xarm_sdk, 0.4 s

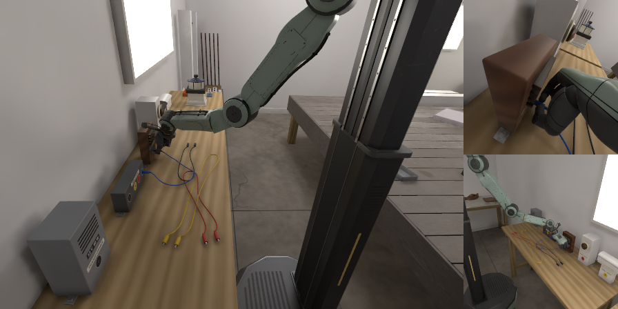R 638 -408 36, 29 2 -96, 7 -100 0, 0, tips 24 41 129, 25 67 131, 8 54 75, -14 52 67. Base. Camera 350 669 627, -6 -87 -49, -100 5 4
arm.set_servo_cartesian([638.4, -407.9, 35.8, 179.8, -17.2, 3.9])
arm.set_gripper_position(0)
arm.move_thumb(23.7, 41.2, 128.9)
arm.move_index(25.0, 66.7, 130.7)
arm.move_middle(8.1, 53.7, 75.5)
arm.move_ring(-13.6, 52.2, 67.1)
base.move(0.0, 0.0, 0.0)

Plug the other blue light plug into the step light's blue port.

arm.set_servo_cartesian([638.8, -408.0, 36.2, 179.7, -17.2, 3.9])
arm.move_thumb(24.8, 49.3, 124.9)
arm.move_index(26.0, 59.2, 126.8)
arm.move_middle(8.1, 53.7, 75.4)
base.move(0.1, 0.0, 0.0)
